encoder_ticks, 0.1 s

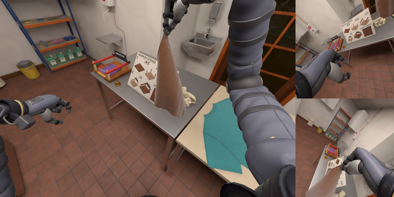R joints 80 34 -21 114 58 -109 30, 518 -188 585, 36 12 -93, 88 29 37, 0, tips 14 41 125, 17 52 126, 6 45 62, -10 43 56, -22 42 51. L joints 28 27 2 128 49 -103 0, 486 222 318, 15 -9 -98, -85 49 -18, 20, tips 15 -22 124, 15 -72 126, 6 -43 74, -10 -40 66, -21 -39 59. Torso joints 802. Base. Head -15 45. Camera 127 -20 696, 68 -18 -71, -26 -97 0
2957,2430,1814,3345,2705,809,2386,0,14,41,125,17,52,126,6,45,62,-10,43,56,-22,42,51,2363,2354,2068,3505,2611,882,2051,20,15,-22,124,15,-72,126,6,-43,74,-10,-40,66,-21,-39,59,802,0,0,2048,1877,2559

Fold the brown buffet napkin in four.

2961,2427,1812,3346,2704,807,2389,0,16,55,120,19,38,121,6,45,63,-11,44,55,-21,41,51,2360,2356,2073,3506,2615,882,2049,20,15,-22,124,15,-72,126,6,-44,74,-10,-40,66,-21,-39,59,802,-1,0,2119,1878,2559
